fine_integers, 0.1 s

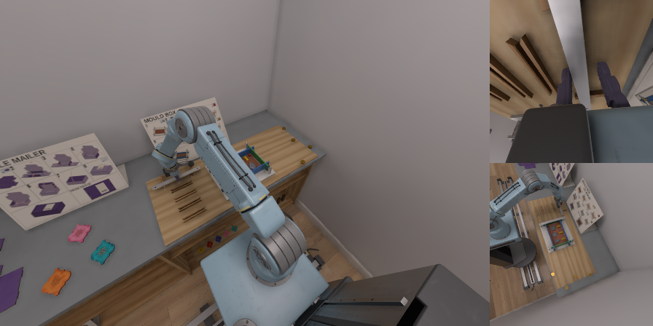R 625 165 31, 0 0 -100, 100 0 0, 35. Base. Head -33 49. Camera 5 142 747, 55 -36 -76, -55 -84 0
62467,16510,3116,-22228,-22154,-41,3537,0,0,0,-5791,8603

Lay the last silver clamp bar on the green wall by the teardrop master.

62477,16504,3132,-22228,-22157,-47,1537,1,-22,0,-5780,8603
